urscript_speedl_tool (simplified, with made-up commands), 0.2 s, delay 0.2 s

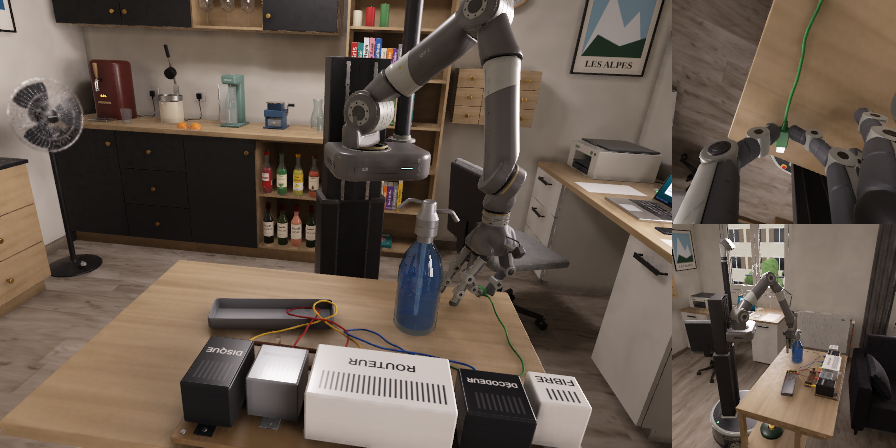R 389 509 915, 3 100 -1, -97 3 -25, 9, tips 0 -17 174, 30 99 174, 0 15 177, -30 104 172. Base. Camera 1354, 1 36 93, 100 -4 0

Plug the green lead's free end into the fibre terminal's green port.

speedl(in_tool([0.105, 0.014, -0.045, -0.05, 0.64, -1.21]), a=5)
rq_move(255)
set_thumb([0.000, 0.000, 0.000])
set_index([0.000, 0.000, 0.000])
set_middle([0.000, 0.000, 0.000])
set_ring([0.000, 0.019, -0.016])
set_base([0.000, 0.000, 0.00])
